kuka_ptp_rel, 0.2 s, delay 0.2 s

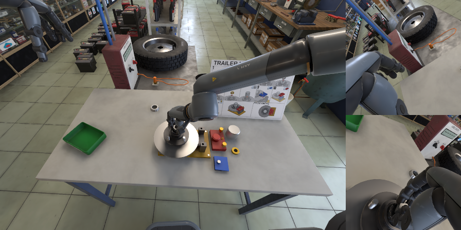R joints 108 56 -117 112 -114 26 -120, 487 -30 988, -1 1 -100, 81 59 0, 18, tips 19 31 123, 25 63 124, 6 67 125, -14 43 57. L joints 50 81 -10 120 81 -97 45, 529 296 1317, 0 0 -100, -100 0 0, 96, tips 17 13 122, 29 -106 123, 6 -107 125, -18 -107 121. Torso joints 729. Head -2 49. Camera 128 -3 1481, 66 -2 -75, -4 -100 0

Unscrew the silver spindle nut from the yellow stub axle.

R: PTP_REL {A1 0.05, A2 -0.08, A3 0.06, A4 0.07, A5 -0.10, A6 0.14, A7 0.20}
R: GRIP(27.0)
R: SET_thumb({thumb_x -0.3, thumb_y -3.7, thumb_z 0.1})
R: SET_index({index_x 0.1, index_y 3.3, index_z 0.1})
R: SET_middle({middle_x 0.0, middle_y 2.7, middle_z -0.1})
L: PTP_REL {A1 -0.55, A2 0.26, A3 0.52, A4 0.10, A5 0.18, A6 0.16, A7 -0.14}
